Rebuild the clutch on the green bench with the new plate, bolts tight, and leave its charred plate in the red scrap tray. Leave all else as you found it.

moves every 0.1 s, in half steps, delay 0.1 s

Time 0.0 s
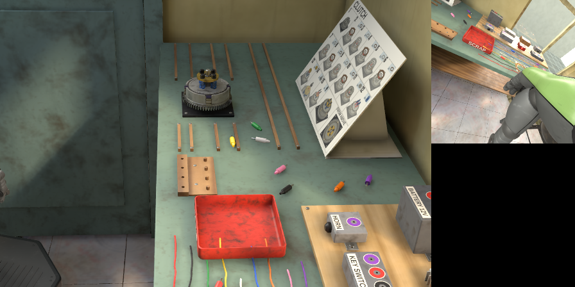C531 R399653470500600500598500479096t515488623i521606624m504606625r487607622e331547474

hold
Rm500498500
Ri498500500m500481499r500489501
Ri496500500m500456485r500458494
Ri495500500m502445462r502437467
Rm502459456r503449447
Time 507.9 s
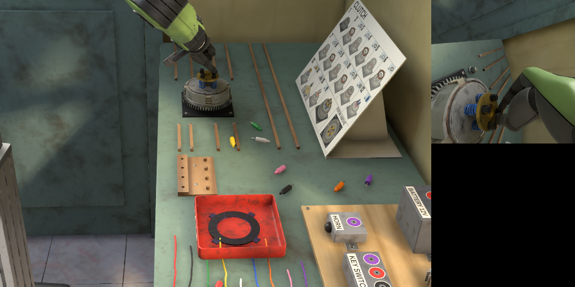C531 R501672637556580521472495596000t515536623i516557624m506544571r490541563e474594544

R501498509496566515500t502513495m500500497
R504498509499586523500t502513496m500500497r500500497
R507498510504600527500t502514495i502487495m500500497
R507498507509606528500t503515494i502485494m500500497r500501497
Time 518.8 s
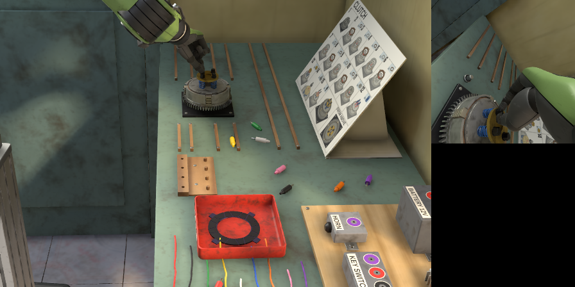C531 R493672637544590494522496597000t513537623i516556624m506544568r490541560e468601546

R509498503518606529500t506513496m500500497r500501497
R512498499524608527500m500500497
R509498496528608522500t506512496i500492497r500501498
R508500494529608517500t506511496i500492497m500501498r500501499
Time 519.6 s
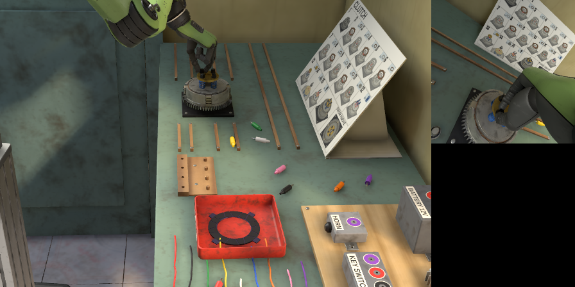C531 R494672637499600498598500480000t516537624i516558624m506545563r490543556e458613568

R501502497507608495500
R498502497505600489500
R496500498506588484500t503512496i501491497
R496500498509568482500t502511496
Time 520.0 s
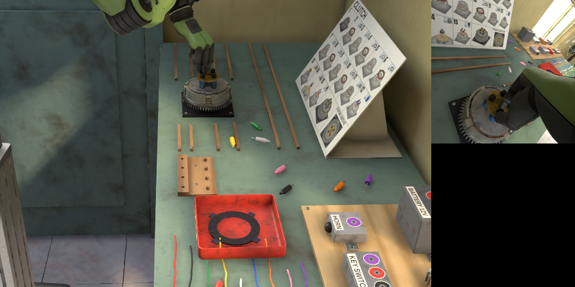C531 R494672637505600503559500419000t516537624i516558624m506545563r490543556e453613585

R496500498509548482500
R498500497505524489500t501509497i501491497
R499500498502508496500
hold
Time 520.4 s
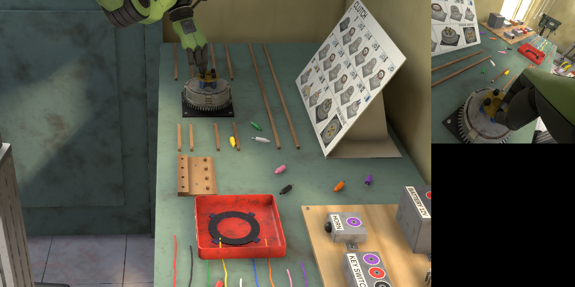C531 R493672637516599505533499406000t516537624i516558625m506545563r490543556e451612592

hold
R500500500498498501500t501507498i501494498
R502498499498494504500t500502499i500498499
R502492499494478509500t500499500i500501500
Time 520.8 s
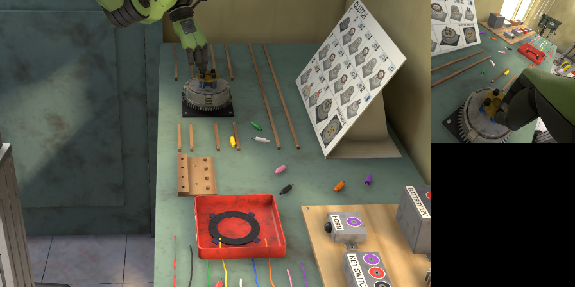C531 R493672637515599504535499406000t516536624i516558625m506545563r490543556e451612592

R504484499490456517500t500498500i500502500
R508480497490426517500
R509484496490404514500t500499500m500500501r500500501
R508490494490392510500t499498500m500500502r500498505
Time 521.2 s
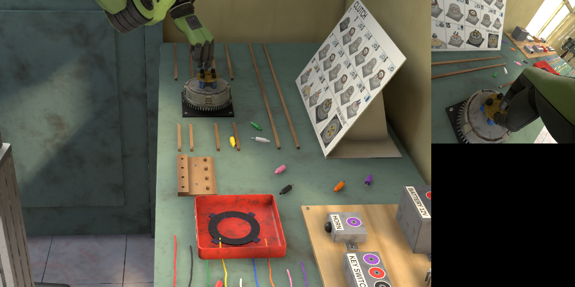C531 R494669637504600502567499426003t516535624i516560625m506545563r490543556e454613586

R509496496485390506500t499498500i499501500m500499507r500497506
R511500495478390500500t499498500m500499504r500498507
R511500495472390498500i500501501m500499507r500499505
R510500493467390491500m500500505r500500504
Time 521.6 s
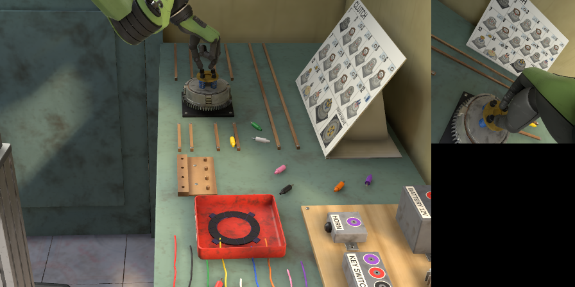C531 R497668635505599488600496505005t515532624i515562625m506543569r490540564e461611565

R509502492466390487500m500500505
R508502487470392482500
R505502487475392478500
R504502485482392478500m500500501
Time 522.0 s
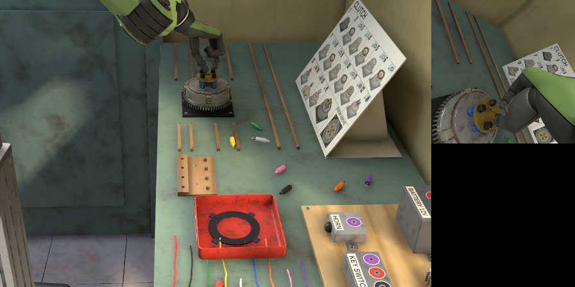C531 R500668632527594479573494568005t515532624i516562626m507543574r490540566e466606555

R504504485485390479500
R503510486487390482500
R501516487491394484500
R500520490498412487500
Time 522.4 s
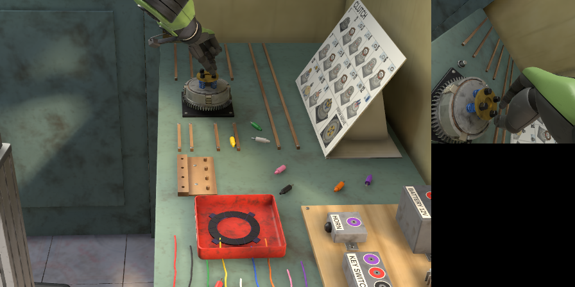C531 R501669630550587501502497600005t515532624i516562626m507543574r490540566e476590544

R500518493504436492500
R499510496505466497500
hold
R500500500500498500500
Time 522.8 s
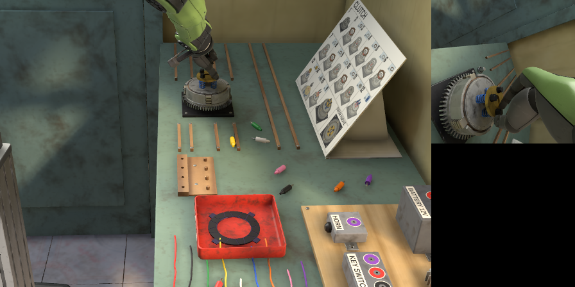C531 R501672630550584522464497593005t515532624i516562626m507543574r490540566e479584542

hold
hold
Rt500503501i500497500
R499500503500504500500t501506499i501493498m500500499
R499500503498512501500t501516495i502482494m500500497r500500498
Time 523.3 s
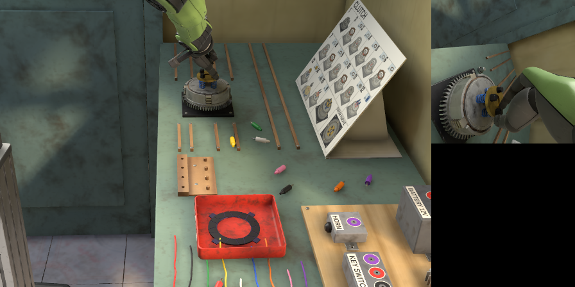C531 R501671630550584522464497593003t515533625i516560626m507543574r490540566e479584542

R498500504498524504500t500501500i500499500m499500500r500500501
R499498506497544507500t500502500i500499500m500500501
R500498507498566511500t500507498i501495498m500500499r500500499
R503498508503588515500t501511497i501492497m500500497r500500497
